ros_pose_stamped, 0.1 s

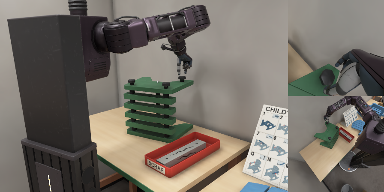R 590 -179 1067, -7 1 -100, 98 -16 -7, 35, tips 12 7 105, 13 72 106, 5 36 62, -9 34 56, -18 32 50. Base. Camera -625 -671 1290, 83 50 -26, 51 -86 -4
pose: {position: {x: 0.5900, y: -0.1791, z: 1.0669}, orientation: {x: -0.761, y: -0.648, z: 0.024, w: 0.027}}
gripper: {position: 0.0347}
thumb: {thumb_x: 0.0121, thumb_y: 0.0068, thumb_z: 0.1049}
index: {index_x: 0.0128, index_y: 0.0717, index_z: 0.1056}
middle: {middle_x: 0.0051, middle_y: 0.0365, middle_z: 0.0621}
ring: {ring_x: -0.0085, ring_y: 0.0337, ring_z: 0.0556}
little: {little_x: -0.0181, little_y: 0.0325, little_z: 0.0498}
base: {forward: 0.0000, left: 0.0000, turn_left: 0.000}

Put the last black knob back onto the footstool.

pose: {position: {x: 0.5902, y: -0.1791, z: 1.0661}, orientation: {x: -0.761, y: -0.648, z: 0.024, w: 0.027}}
gripper: {position: 0.0314}
thumb: {thumb_x: 0.0131, thumb_y: 0.0098, thumb_z: 0.1049}
index: {index_x: 0.0128, index_y: 0.0677, index_z: 0.1056}
middle: {middle_x: 0.0051, middle_y: 0.0365, middle_z: 0.0620}
ring: {ring_x: -0.0086, ring_y: 0.0339, ring_z: 0.0550}
little: {little_x: -0.0180, little_y: 0.0326, little_z: 0.0495}
